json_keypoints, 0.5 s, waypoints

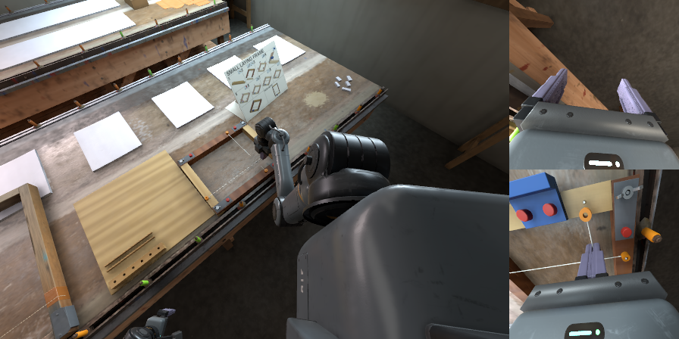R 187 -601 854, 0 0 -100, -74 68 0, 1. L 463 128 783, 0 0 -100, 0 100 0, 94. Base. Head -83 60. Camera 168 -66 1653, 6 -49 -87, -99 -12 0
{"right": {"points": [187.3, -600.8, 974.3, 195.1, -608.0, 854.3, 179.7, -594.0, 854.3]}, "left": {"points": [463.2, 128.0, 903.2, 463.2, 185.0, 783.2, 463.2, 71.0, 783.2]}, "base": [0.0, 0.0, 0.000], "head": [-1.451, 1.052]}

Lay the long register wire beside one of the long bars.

{"right": {"points": [179.1, -610.3, 972.6, 187.3, -616.1, 852.6, 172.6, -602.6, 852.6]}, "base": [0.0, 0.1, 0.000]}
